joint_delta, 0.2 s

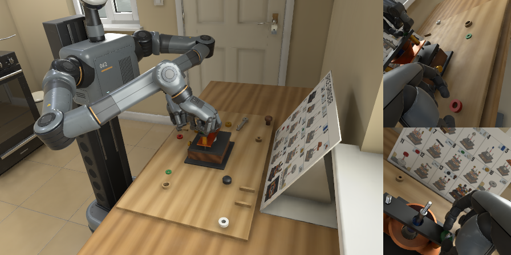R joints 55 57 -41 112 59 -81 50, 614 -132 133, -7 7 -100, 98 18 -5, 5, tips 17 30 107, 25 59 109, 6 44 65, -13 41 58. L joints 69 53 -77 138 40 -74 76, 434 -33 50, 0 0 -100, -87 50 0, 16, tips 18 -24 107, 26 -69 109, 6 -44 75, -13 -40 67. Torso joints 584. Base. Camera 1003 -778 610, -48 71 -52, 85 53 -7

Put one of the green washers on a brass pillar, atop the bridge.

R500501501500501500499499t500500500m500500500r500500500 L525426500429513491499499t500500500i500500500m500499500r500500501 B500500500
